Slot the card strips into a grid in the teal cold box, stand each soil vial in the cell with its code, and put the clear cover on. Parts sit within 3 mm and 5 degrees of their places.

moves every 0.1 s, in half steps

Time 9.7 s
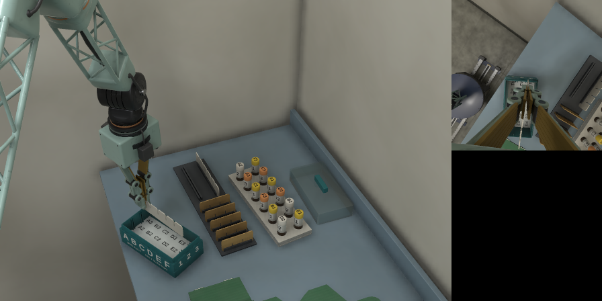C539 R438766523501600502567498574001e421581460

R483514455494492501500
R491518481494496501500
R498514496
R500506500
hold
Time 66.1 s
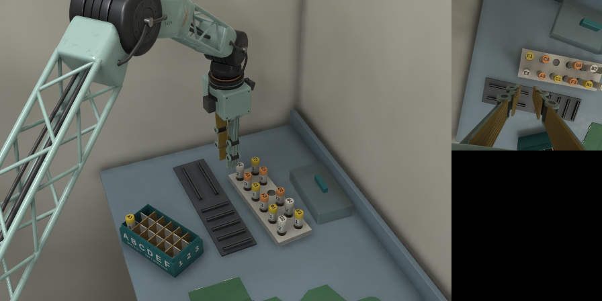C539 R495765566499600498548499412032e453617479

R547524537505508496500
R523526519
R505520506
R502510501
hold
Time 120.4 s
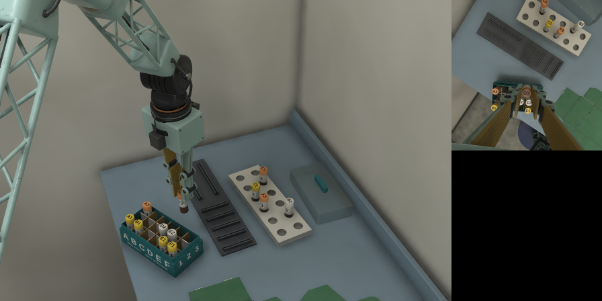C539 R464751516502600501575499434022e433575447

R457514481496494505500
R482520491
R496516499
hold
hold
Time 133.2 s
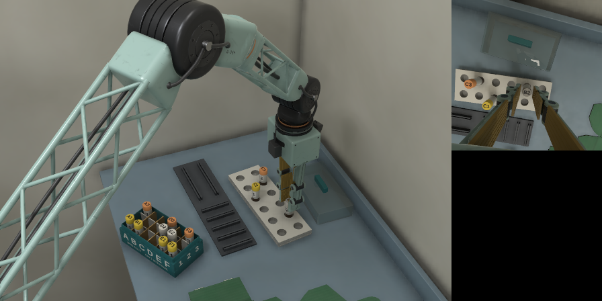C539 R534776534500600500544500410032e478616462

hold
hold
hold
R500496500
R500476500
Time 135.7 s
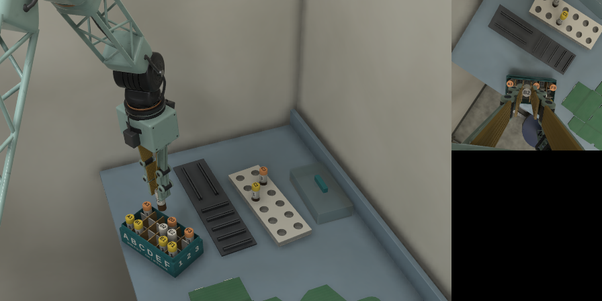C539 R449751518502600500575499433022e425574449

R430510488499490504500
R459514495
R484516498
R497512500
hold
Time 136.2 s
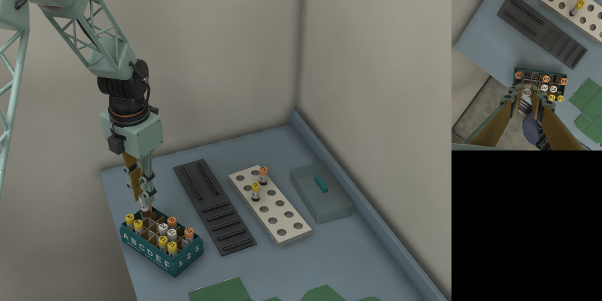C539 R442754517500600500577500436022e421574451

hold
R500518500
R500538500
R502552501
R500552500
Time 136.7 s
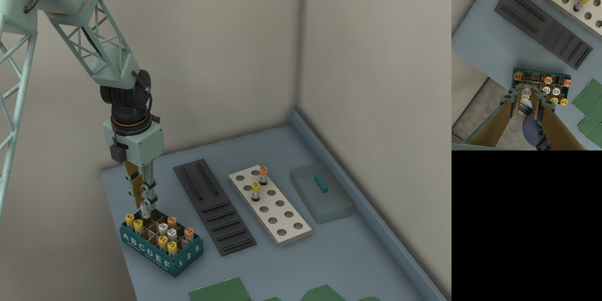C539 R442762517500600500577500436022e423578455

R500550500
R500548500
R498534499
R500522500
R500508500
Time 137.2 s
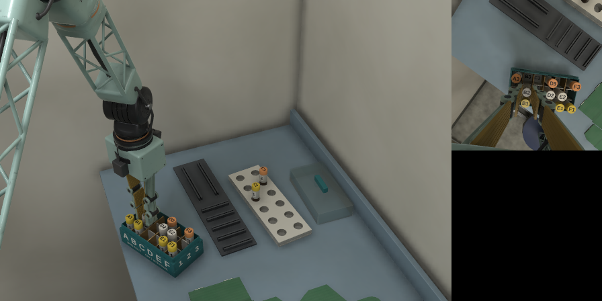C539 R442771517500600500577500436022e424584461

hold
hold
R500500500500500500510
hold
hold
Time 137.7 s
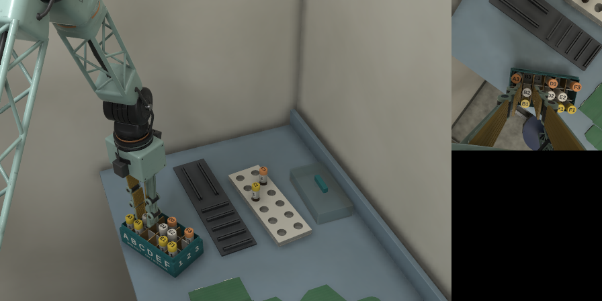C539 R442771517500600500577500436032e425584462

hold
R500496500
R502474501
R508454506500496500500
R538454523500484500500
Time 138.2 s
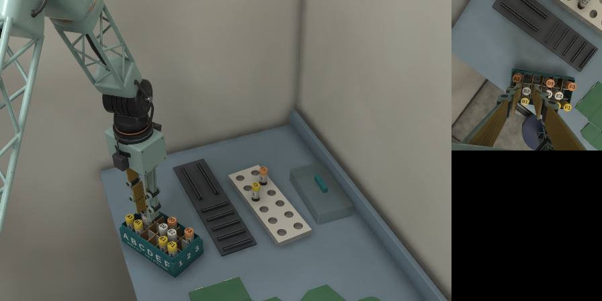C539 R443765518500600501578500438032e424581459

R570472544500470500500
R593492559499460502500
R599500561499458502500
R601504562501458498500
R600506564502458497500
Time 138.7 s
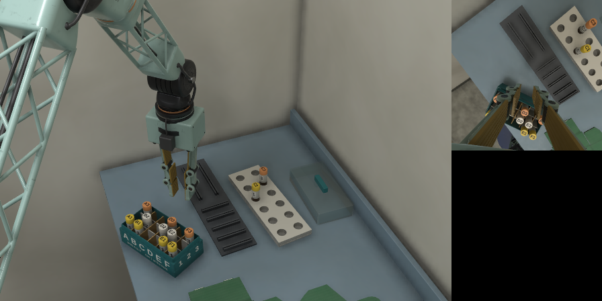C539 R466763533499600499595501469032e436588462

R598506563502458497500
R601508562502458497500
R601506562502458497500
R601504562502458497500
R600506564504458498500
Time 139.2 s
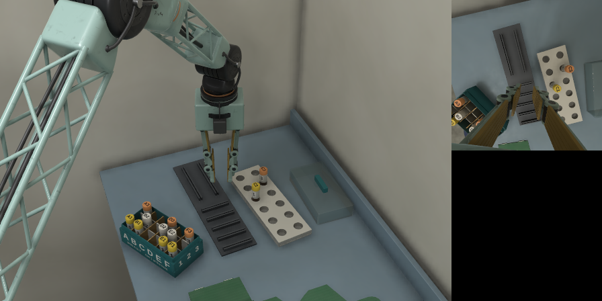C539 R492764549498600498600502506032e450603469

R598506563505458496500
R599506561505458496500
R595508560504460495500
R585514553504466495500
R566522542505472496500
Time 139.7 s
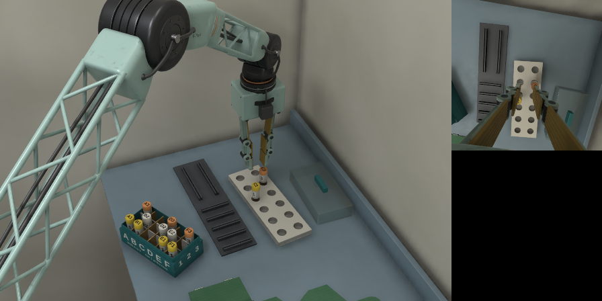C539 R515766564499600498592502540032e463621476

R538526526505484496500
R517524510
R503516502502498497500
hold
hold
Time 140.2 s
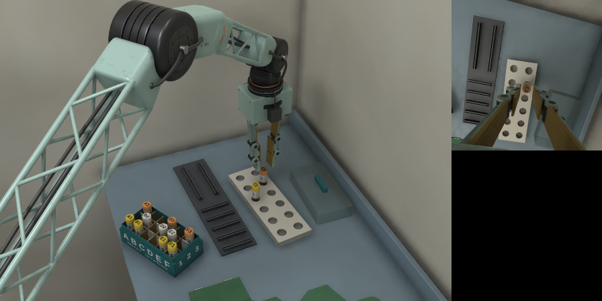C539 R519770566500600500589500545032e466628478

hold
R500516500
R500532500
R500536500
R500524500
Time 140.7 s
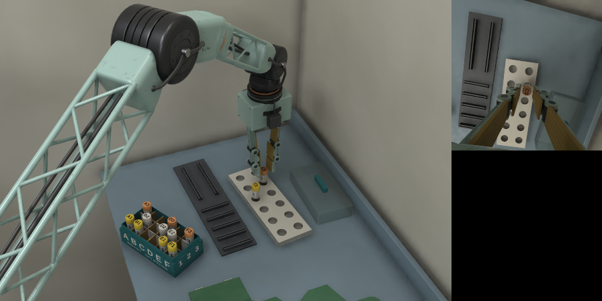C539 R518775566500600500590500545032e466630479

R500510500
hold
hold
R500500500500500500487
hold
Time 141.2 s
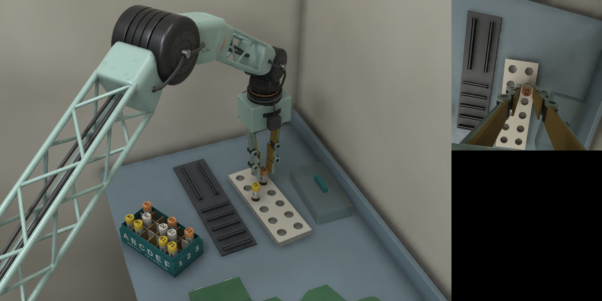C539 R518776566500600500590500545031e467630479

hold
hold
R500496500
R500476500
R500450500500500500496
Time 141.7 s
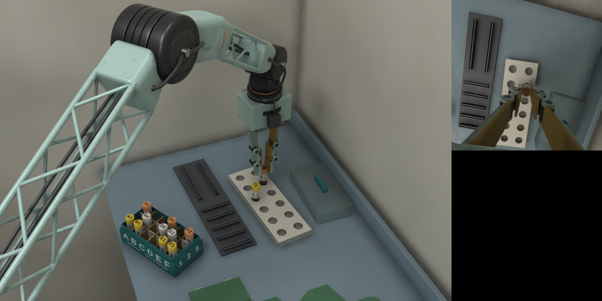C539 R518773566500600500590500545022e466630479

R500420500
R497404498
R481402486499498502500
R460418473499494502500
R434452454497488500500
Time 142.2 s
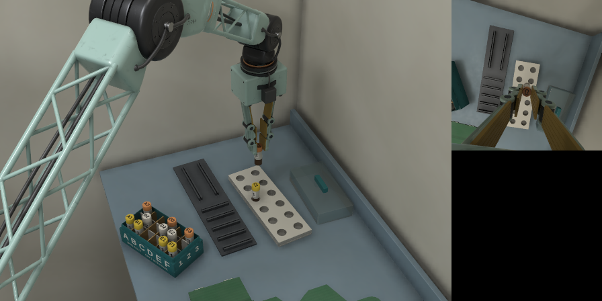C539 R513751562500600501588499547022e461614472

R418482442497486500500
R409500435497484500500
R409500435496484502500
R409502435496484502500
R410504436496484505500
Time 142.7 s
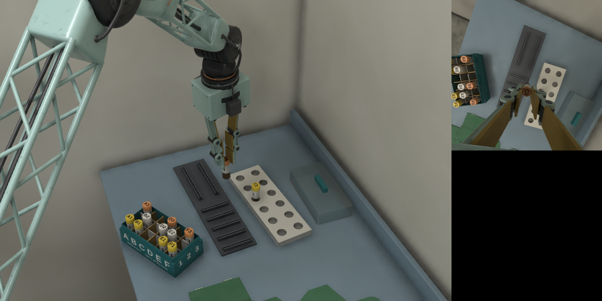C539 R490751545502600502581498559022e448594462

R409502435496484505500
R412500435496484502500
R410502436496482502500
R410502436496484502500
R412502437496484505500
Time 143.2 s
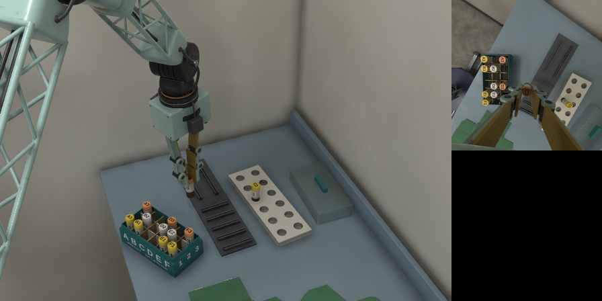C539 R467751529502600502571498570022e435581454

R415502440496484505500
R426504448496486502500
R443508460496490502500
R467514478
R487518490
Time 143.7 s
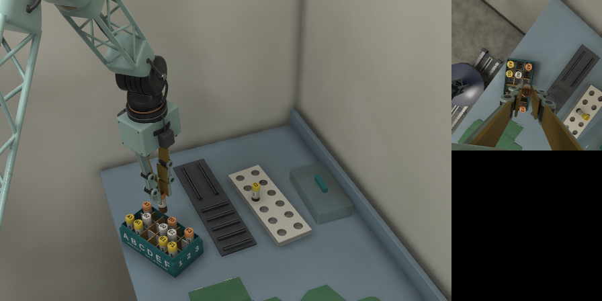C539 R452753518501600501564499577022e427575450

R498514499
hold
hold
hold
R500518500
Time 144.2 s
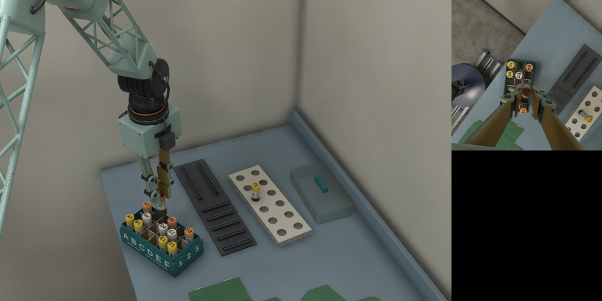C539 R452754518500600500564500576022e427576451

R500536500
R502552501
R500552500
R500552500
R500548500
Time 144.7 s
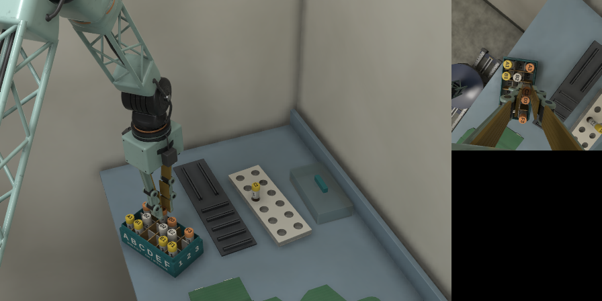C539 R452768518500600499564500576022e430583458

R500536500
R500522500
hold
R500502500
hold
hold
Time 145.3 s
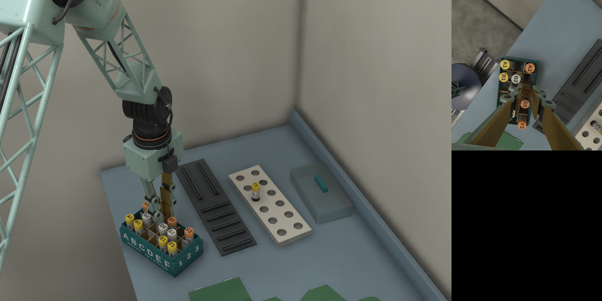C539 R452772518500600500564500576022e431586461

R500500500500498500510
hold
hold
hold
R500496500
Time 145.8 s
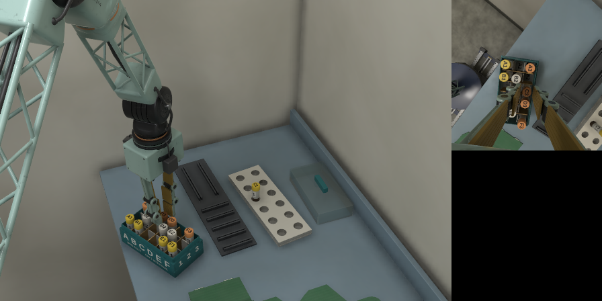C539 R452771518500600500564500577032e431586461

R502474501
R509452504500502500500
R540454520500510500500
R576474539500516500500
R598494553499518502500
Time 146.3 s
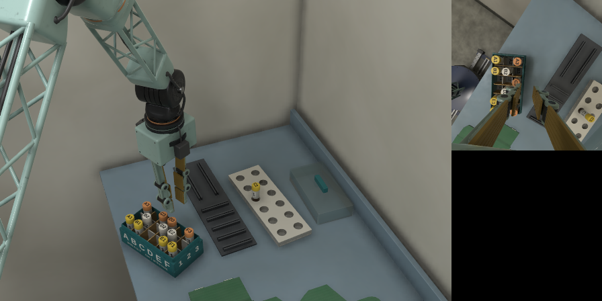C539 R463763523500600500569500572032e434583458

R606500556500520500500
R606506556500522500500
R606508556501522498500
R607508554502520497500
R604508554502520497500
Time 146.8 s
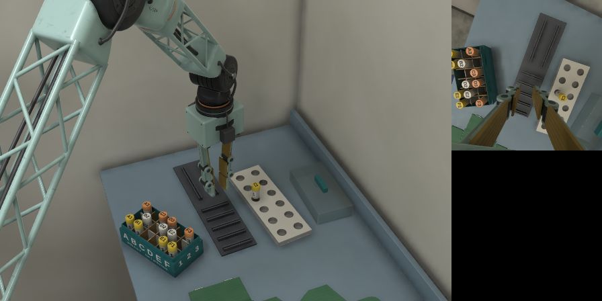C539 R489764538498600499581502558032e449596463

R606508556504520495500
R602510553504520495500
R588514545504518495500
R570520537502514497500
R542526521
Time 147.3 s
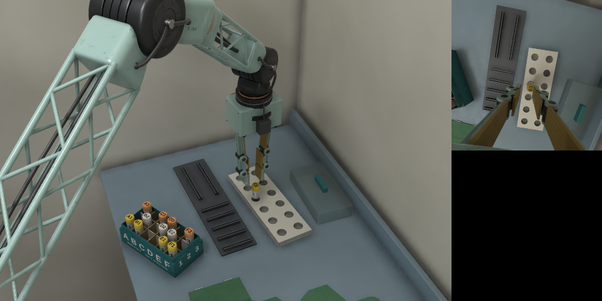C539 R511767549498600498589502545032e462611469

R518526509504502495500
R503516502
hold
R499500502
hold
